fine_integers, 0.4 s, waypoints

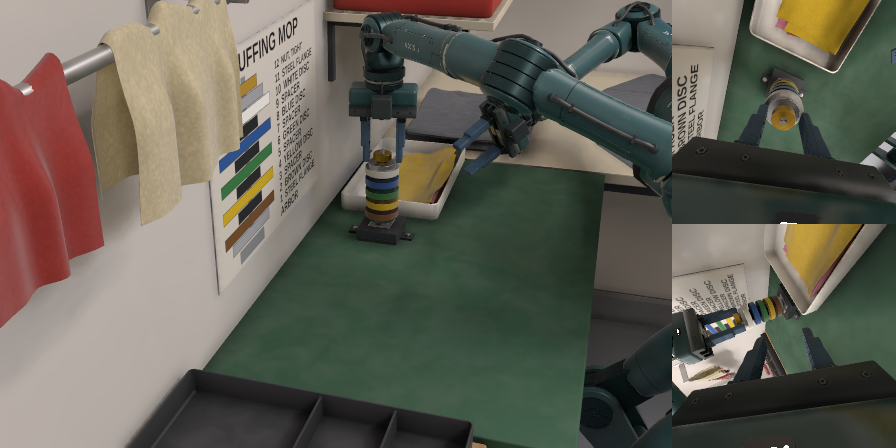R 448 -122 113, 59 66 -46, -31 -35 -89, 50. L 572 4 153, 0 0 -100, -98 -17 0, 44. Base. Camera 229 1330 700, 28 -85 -44, -95 -30 -1
44790,-12229,11297,-19459,7421,-4516,5035,57176,402,15328,-24066,20175,27,4420,0,0,0

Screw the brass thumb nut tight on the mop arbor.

44794,-12233,11292,-19460,7423,-4516,5035,57175,406,15333,-24066,20176,31,34,-9,-18,-1
